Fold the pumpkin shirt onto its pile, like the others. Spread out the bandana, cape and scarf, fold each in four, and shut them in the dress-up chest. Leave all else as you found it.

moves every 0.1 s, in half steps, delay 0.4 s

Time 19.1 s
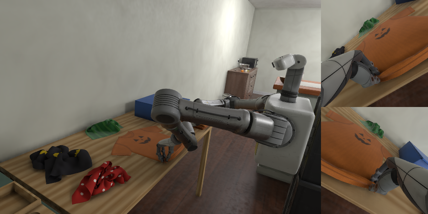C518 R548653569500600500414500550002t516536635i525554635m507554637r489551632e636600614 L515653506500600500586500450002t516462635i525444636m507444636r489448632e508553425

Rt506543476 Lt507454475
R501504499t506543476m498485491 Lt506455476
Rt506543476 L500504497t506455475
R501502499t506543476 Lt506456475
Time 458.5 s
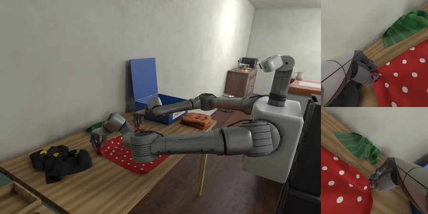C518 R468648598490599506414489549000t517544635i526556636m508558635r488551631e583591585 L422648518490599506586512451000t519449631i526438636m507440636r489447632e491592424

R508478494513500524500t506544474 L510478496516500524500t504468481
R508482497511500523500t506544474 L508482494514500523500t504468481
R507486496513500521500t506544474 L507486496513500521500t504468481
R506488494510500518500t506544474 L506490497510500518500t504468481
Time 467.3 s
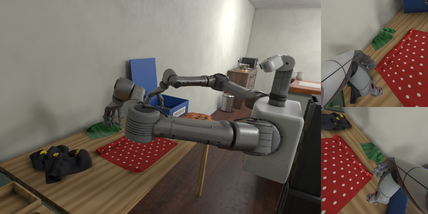C518 R498606583514599497404514523064t512511634i525591635m507591635r488592632e603559599 L450606499510599489568485428065t512490634i525408635m507408636r489408632e489560401

hold
B501500500
B507500500
B517501500
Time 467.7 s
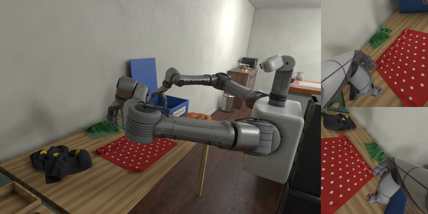C518 R502605581517599496404517521064t512511634i525591635m507591635r488592632e605558600 L454604497512598487566483427065t512490634i525408635m507408636r489408632e489558398

B528501500
R494506503501500499500 L494506503 B537501500
B541501501
B539501501
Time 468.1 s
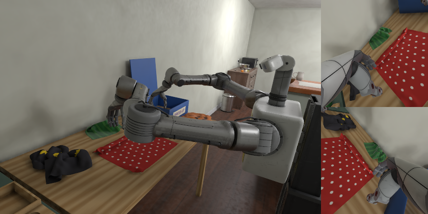C518 R502604581517599496404517521064t512511634i525591635m507591635r488592632e604558600 L454604497512598487566482427065t512490634i525408635m507408636r489408632e488558399

B532501500
B522501500
hold
hold
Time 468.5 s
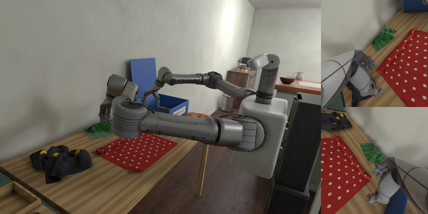C518 R488606588517598497404517521064t512511634i525591635m507591635r488592632e591558607 L440605504512598487566482427065t512490634i525408635m507408636r489408632e476559406

hold
hold
hold
hold
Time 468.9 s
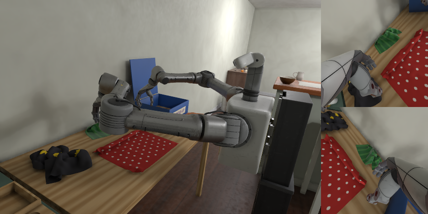C518 R480605593517598497404517520064t512511634i525591635m507591635r488592632e583557611 L431605508512598487566482427065t512490634i525408635m507408636r489408632e467558410

hold
hold
R497506494500502500500t501504500i500498500m500499500r500498500 L501506501500498500500t500499500i500502500m500502500r500501500
R490518490499504499500t501507500i500494500m500495500r500495500 L499518507499496499500t501495500i500505500m500505500r500505500
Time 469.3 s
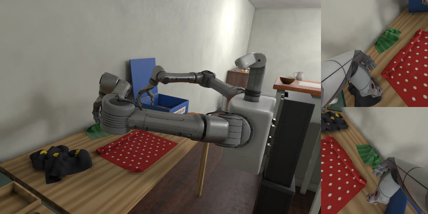C518 R481605592517598497404517520064t512511634i525591635m507591635r488592632e583558611 L432605508512598487566482427065t512490634i525408635m507408636r489408632e468559410

R483528486500506497500m500492500r500492500 L497530511499494499500t501492500i500509500m500509500r500508500
R479532482500508497500t501504500i500495500m500495500r500495500 L496534513499492499500t502491500i500505500m500505500r500505500
R476538476500510497500t501503500i500495500m500495500r500495500 L497538514499490499500t501496500i500505500m500505500r500505500
R474542477497510497500t500503500i500495500 L497542514497490497500t501497500i500503500m500503500r500504500
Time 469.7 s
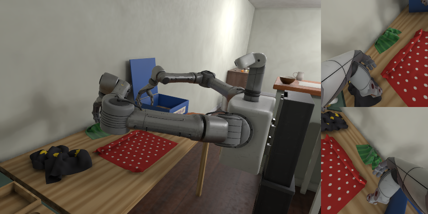C518 R480605592517598497404517521064t512511634i525591635m507591635r488592632e583558611 L432605508512598487567482428065t512490634i525409635m507408636r489408632e468559410

R472544478497510497500t500503500i500498500m500499500r500497500 L497544517497490497500t500494499i500505499m500503499
R473544476500510497500t501514498i500493499m500496499 L497546517497490497500t500500499i500501500m500501500
R474540477500510497500t500501500i500499500m500499500 L496542516499490499500t500498500i500502500m500502500
R479534479499508499500t500505500i500496500m500498500 L497536514499492499500t500502500i500499500m499500500
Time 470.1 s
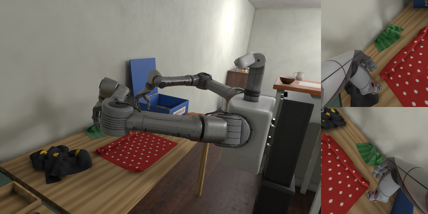C518 R476613588519598495406520526050t513518634i525584635m507584635r488584632e577561609 L431612511514598486570480432049t513481634i525416635m507416636r489415632e467563414

R483528483499506499500t499494501i500503501m500501501 L500528511499494499500m499500500
R489520489500506500500 L500520508499494501500t500501500i500499500m500499500
R494510492 L500510503
hold
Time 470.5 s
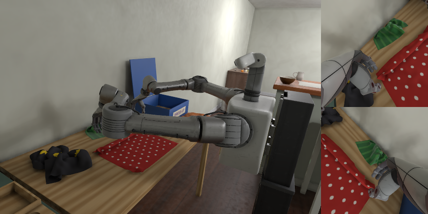C518 R470622584522597492408523533036t515527633i525578635m507580634r488581632e569567605 L430622515518597485575477438043t514479633i525420635m507419635r489418632e466568420

R501498499500500500500
R503498500 L503498500
hold
hold
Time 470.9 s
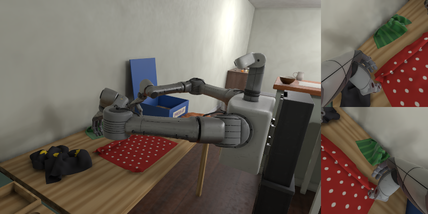C518 R466627581522597491410524536043t514522634i525581636m507581635r488581632e565570602 L429627517519597485577476441044t514480634i525419635m506419635r489418632e466570423

R506502506500502500500t499496500i500503500m500503500r500503500 L501502499500500497500t499504500i500496500m500496500r500496500
R513508513499504499500t499493500i500507500m500507500r500507500 L500506497500498497500t499507500i500492500m500493500r500493500
R518514518499506496500t498490500i500510500m500510500r500510500e506502506 L499512496497496497500t498509500i500490500m500491500r500490500
R521518524497508494500 L499518496496494496500t499507500
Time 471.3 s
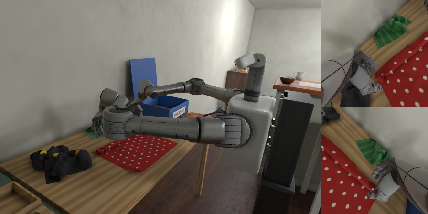C518 R466627581522597491410524536043t514521634i525581636m507581635r488581632e565570602 L429627517519597485577476441044t514480634i525419635m506419635r489418632e466570422

R523522525497510494500 L497522497497494494500
R523528525497510494500 L497528497497494494500
R518528521497510494500 L497528497497494494500
R517530517497512494500 L499530496496494496500e502514518
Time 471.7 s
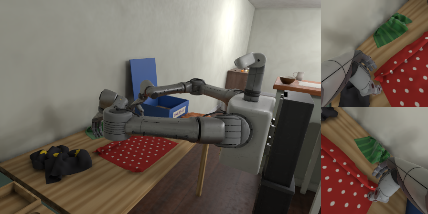C518 R468629583523597490411526538057t513515634i525587636m507587635r488588632e566570603 L429629516521597485577474442058t513486634i525412635m507412635r489411632e466571423

R513530513497512494500 L499532496496492496500e503514517
R509530508499510496500 L500532497497494494500e503518517
R503534503500506497500 L501534499e501518516
R501538499 L501536499
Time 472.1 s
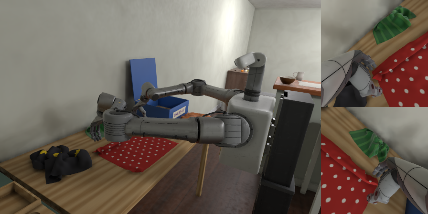C518 R473635589527595485415530544064t512511634i525591636m507591635r488592632e569572605 L428635516526595483578469446064t512490634i525409635m507409635r489408632e466574425

R501534499 L501534499
R503530497 L501530499
R504526499500500500500 L504526499
R503520500 L503520500
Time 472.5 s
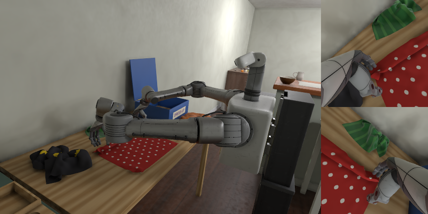C518 R474642591529594482420534549065t512511634i525591636m507591635r488592632e569576604 L428642515530594482579465450065t512490634i525409635m507409635r489408632e466577428

R501510499
R501502499
Rm500501500 L503498497
hold
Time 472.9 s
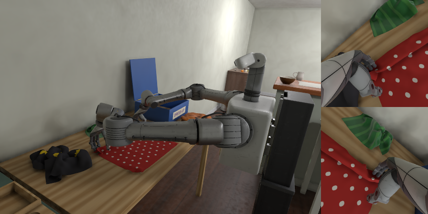C518 R474649590529594482420534549065t512511634i525591636m507591635r488592632e568580604 L428649515530594482579465450065t512490634i525409635m507409635r489408632e467580428

Rm500502500
hold
R501502499 L500500500499498501500
R501504499 L497502500
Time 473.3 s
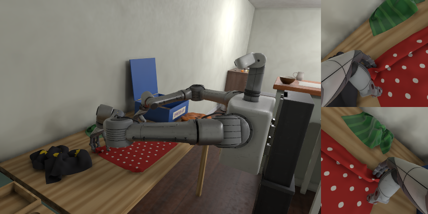C518 R474650591529594482420534549064t512511634i525591636m507591635r488592632e568581604 L428650515530594482579466450065t512490634i525409635m507409635r489408632e467581428

R500506500501500501500m499502501 L494504503500498503500
R494506503503500503500 L490504504501498504500
R487506507503500506500i501502500e490504493 L484504507503500506500
R480506511503500506500m500504501e487502490 L480504511504500507500m500499500
R476506516503500506500i501504500m500505501 L479504513504500507500i500497500
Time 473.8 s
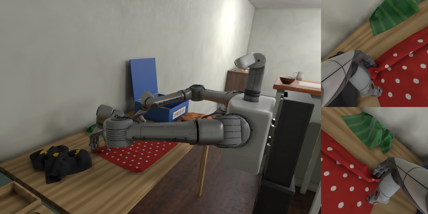C518 R474650591529594482420534550064t512510634i525591636m507591635r488592632e568581604 L428650515529594482580466451064t512490634i525409635m507409635r489408632e467581429

R473506516504500507500m500506501 L477504514504500507500i500497501
R475506517504500507500 L477504514506500508500i500496501m500498500
R476506516504500507500i500503500m500506501r501501499 L477504514506500508500
R479506516506500508500m500506501 L477504511504500510500m500499500
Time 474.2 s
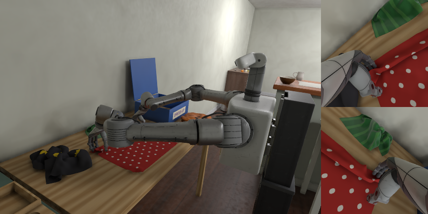C518 R471651592525596484419530550063t512510634i525590635m506589635r488592632e567581603 L424651517526595484581470450064t512490634i525410635m507409635r489408632e467582430

R480508514507500510500m501507501 L480506511504500510500
R482508513506502508500 L483506511506500511500i500496499m500501500
R483506511506500508500r499500501 L484506510506500508500
R486506511504500507500 L486504509504500507500
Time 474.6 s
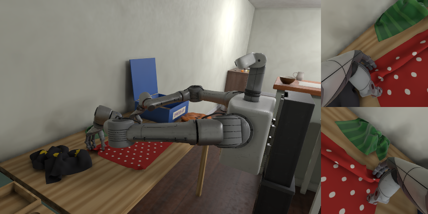C518 R465651596520597488417524551064t512510634i525591635m506590635r489592631e565582601 L419651520520597488583477449065t512490634i525410636m507408635r489408632e467584432

R490506510503500506500i500499500 L487504507503500506500i501497500
R494506506501500504500r500499500 L493502504
L499502501501500501500
Ri500499500m500506502 Li500499500
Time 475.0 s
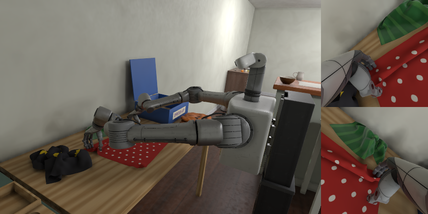C518 R461652598514599492416516552066t512510634i525593635m507591635r489593631e564584600 L415652523513599492584484448065t512490634i525408635m507408635r489408632e468586434

Rm499506502
hold
R503506500500502503500 L501502499501500501500
R504508499503502506500m500505501 L503504497503500506500i500500501
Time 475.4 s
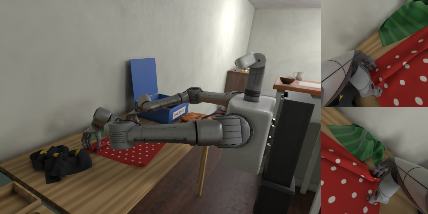C518 R459652600510599494415512552066t512510634i525592635m507592635r489592631e564585600 L413653524510599493585488448066t512490634i525407635m507409635r489408632e468586434

R506510497506500508500 L503506497504500510500i500500501
R506512497506500511500 L503506497506500511500
R504512499506500511500 L504508496507500510500e500510486
R504512499504500510500 L504508496507500510500
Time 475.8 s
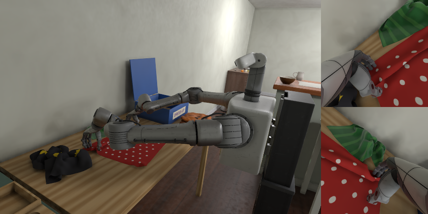C518 R459652600509599495416511552066t512510634i525592635m506592636r489592631e564585600 L412653524510599494585489448065t512490634i525407635m507409635r489408632e468587434

R504510499504500507500m500504500 L503506497i499500499
L501504499501500501500
hold
L501502499i500501500
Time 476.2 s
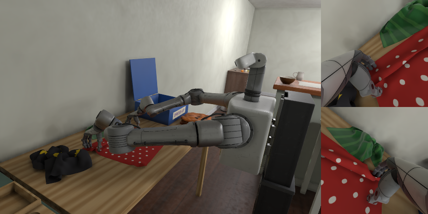C518 R459653600501600500415501553066t512510634i525592635m506592636r489592631e568588602 L413653524502600498585497448065t512490634i525408636m507409635r489408632e468589430

Rt500499500i500501500m501503501r500501500
R503506500497500500500t499495500i500504500m501506501r500504500 L503502497t499503501i500497501m500495501r500497500
R504506499t498491500i500507500m501511501r500508500 L506502494t499508500i500492500m500491500r500493500
R507508496t498486500i500510500m500516500r500510500 L508504494t498512500i500488500m500486500r500490500
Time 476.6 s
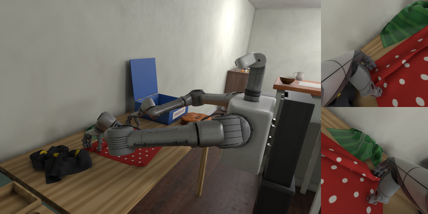C518 R459654600497600502415497553066t512510634i525592635m506593635r489592631e569589603 L413654524499600500585501448065t512490634i524408635m507409635r489408632e468590428

R507508496t497482499i500511500m500519499r500510500 L507504496t498515499i500485499m500483500r500489499
R508506497t497481497i500511500m500517498r500510500e500498500 L507502496t498517498i500484498m499481499r500490499
R508506497t498483495i500508500m500506500r500509500 L508502494t498516496i500494500m499481499r500490500
R508502497t499489495i500505499m500500501r500507500 L508502494t498512495i500498500m500485498r500493500
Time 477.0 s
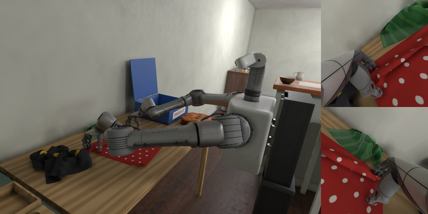C518 R459654599497600501415497553076t511506634i525597636m507599636r489598632e570589603 L413654523499600500585501448075t511495634i525403636m507403635r489403632e468589427

R510502496m500496501 L507500496t500501499m500492499
Rt500503501i500503499m500495500 L507500496t501494502m500498500
R507502496t501508504m499495501 L508500494t501493503m500507501
R508502494t501508504m499495501 L508500494m500510502
